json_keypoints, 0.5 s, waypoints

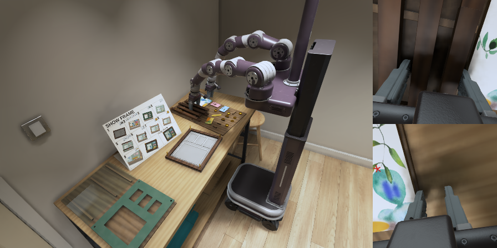R 557 -207 25, 13 -1 -99, -14 -99 -1, 32. L 587 -11 25, 13 -2 -99, -14 -99 0, 76. Base. Camera -174 1091 870, 49 -63 -60, -83 -56 -9
{"right": {"points": [541.3, -205.7, 143.5, 560.2, -180.9, 24.7, 552.9, -232.6, 24.3]}, "left": {"points": [571.9, -8.5, 144.3, 580.6, -58.1, 25.2, 594.1, 37.0, 25.4]}, "base": [0.0, 0.0, 0.000]}

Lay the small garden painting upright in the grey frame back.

{"right": {"points": [543.4, -197.3, 143.5, 561.2, -173.3, 24.4, 553.8, -224.9, 24.3]}, "left": {"points": [572.5, -14.3, 144.2, 579.6, -64.0, 25.0, 593.5, 31.0, 25.0]}, "base": [-0.1, 0.1, 0.000]}
